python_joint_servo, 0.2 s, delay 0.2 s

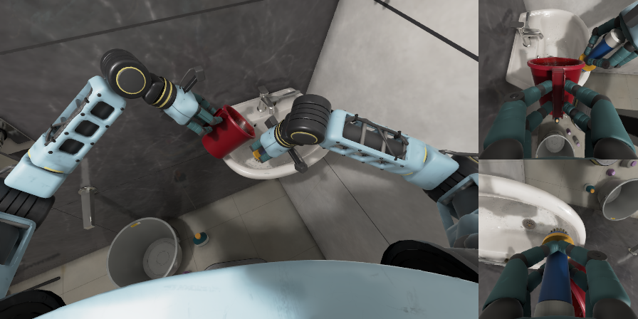R joints 42 49 -56 131 46 -88 -51, 425 -119 1033, 37 17 -91, -48 88 -3, 0, tips 19 -5 127, 19 5 129, -19 12 129, -19 -15 130. L joints 49 33 -46 108 72 -80 76, 485 22 1100, 16 -58 -80, -95 -32 5, 11, tips 19 13 131, 19 -13 131, -19 -14 131, -19 13 130. Torso joints 820. Base. Camera 121 -9 1504, 51 -6 -86, -12 -99 0
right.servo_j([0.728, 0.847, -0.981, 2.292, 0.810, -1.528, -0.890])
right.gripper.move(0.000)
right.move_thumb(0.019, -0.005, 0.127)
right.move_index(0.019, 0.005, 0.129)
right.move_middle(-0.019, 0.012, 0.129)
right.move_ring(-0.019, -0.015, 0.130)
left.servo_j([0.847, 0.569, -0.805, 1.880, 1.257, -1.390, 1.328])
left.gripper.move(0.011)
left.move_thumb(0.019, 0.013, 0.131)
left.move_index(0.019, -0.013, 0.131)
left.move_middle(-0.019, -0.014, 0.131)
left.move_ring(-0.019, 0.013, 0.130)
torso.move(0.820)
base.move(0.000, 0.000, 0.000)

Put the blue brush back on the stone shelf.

right.servo_j([0.725, 0.872, -0.936, 2.238, 0.835, -1.550, -0.812])
right.move_thumb(0.018, 0.011, 0.118)
right.move_index(0.019, -0.024, 0.108)
right.move_middle(-0.019, -0.021, 0.108)
right.move_ring(-0.019, 0.020, 0.108)
left.servo_j([0.387, 0.867, -0.564, 2.115, 1.426, -0.959, 1.061])
left.gripper.move(0.000)
left.move_thumb(0.019, -0.012, 0.117)
left.move_index(0.018, 0.025, 0.103)
left.move_middle(-0.019, 0.027, 0.101)
left.move_ring(-0.019, -0.026, 0.101)
